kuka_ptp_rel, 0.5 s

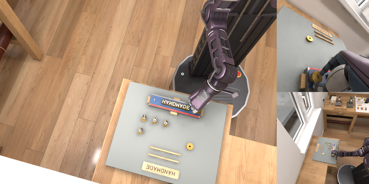R joints -15 5 0 114 -25 -75 52, 358 -253 61, 2 -3 -100, 67 -74 4, 9, tips 14 24 104, 13 53 105, 6 37 53, -8 36 47, -18 35 42. Torso joints 834. Base. Camera 661 -484 1071, -35 0 -94, 0 100 0

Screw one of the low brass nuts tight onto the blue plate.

PTP_REL {A1 -0.29, A2 0.05, A3 0.11, A4 0.38, A5 0.14, A6 0.01, A7 -0.04}
GRIP(16.5)
SET_thumb({thumb_x -2.0, thumb_y -13.1, thumb_z 0.7})
SET_index({index_x -1.3, index_y 10.2, index_z 1.3})
